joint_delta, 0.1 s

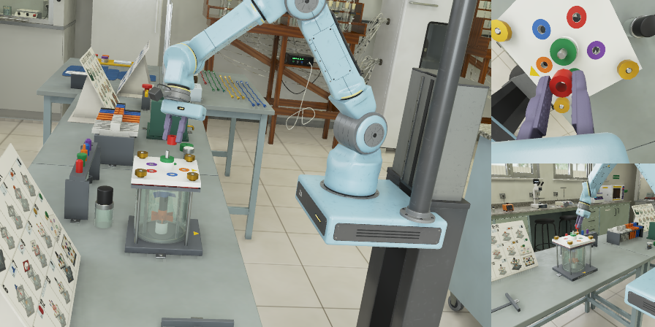R joints -19 31 -23 103 28 56 69, 583 80 1042, 14 32 -94, 91 -41 0, 22. Torso joints 566. Base. Camera 664 1474 1421, -19 -94 -29, -98 16 12

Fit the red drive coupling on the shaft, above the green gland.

R496503500496501499505492 B500500500
